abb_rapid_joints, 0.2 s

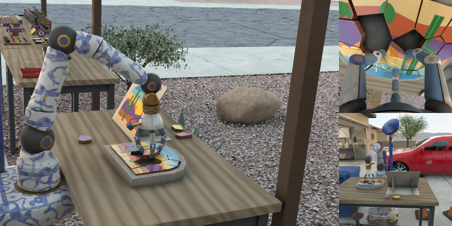R joints -23 11 -35 114 9 55 -89, 451 -54 58, 6 0 -100, 28 96 2, 50, tips 0 -32 146, 29 17 146, -29 17 146. Torso joints 416. Base. Camera -183 -1535 709, 41 86 -30, 91 -41 6
MoveAbsJ [-23.5,10.7,-35.3,113.6,8.7,54.8,-89.5], vmax, fine, tool0;
g_MoveTo 50.1;
Set_thumb [0.0,-32.1,146.1];
Set_index [28.6,17.2,146.0];
Set_middle [-28.9,17.2,146.1];
Set_torso [415.5];
Set_base [0.0,0.0,0.0];

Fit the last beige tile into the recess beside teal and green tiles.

MoveAbsJ [-23.4,11.1,-35.2,113.8,9.0,54.2,-89.6], vmax, fine, tool0;
g_MoveTo 35.2;
Set_thumb [0.0,-17.1,141.1];
Set_index [6.6,6.6,137.9];
Set_middle [-6.0,6.1,137.1];
Set_base [0.0,0.1,0.0];
